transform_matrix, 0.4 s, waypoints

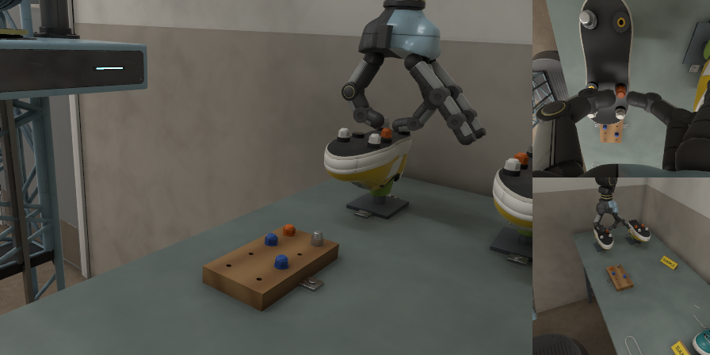R 595 344 959, 0 0 -100, 100 -5 0, 14, tips 0 -20 158, 30 124 157, 0 18 160, -30 124 157. Camera 819 -349 1083, -52 80 -30, 83 55 6
matrix: 0.055 0.998 0.004 0.595 0.999 -0.055 0.000 0.344 0.000 0.004 -1.000 0.959; gripper: 0.014; thumb: 0.000 -0.020 0.158; index: 0.030 0.124 0.157; middle: 0.000 0.018 0.160; ring: -0.030 0.124 0.157

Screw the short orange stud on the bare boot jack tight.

matrix: -0.695 0.719 0.005 0.595 0.719 0.695 0.002 0.345 -0.002 0.005 -1.000 0.955; ring: -0.030 0.124 0.158
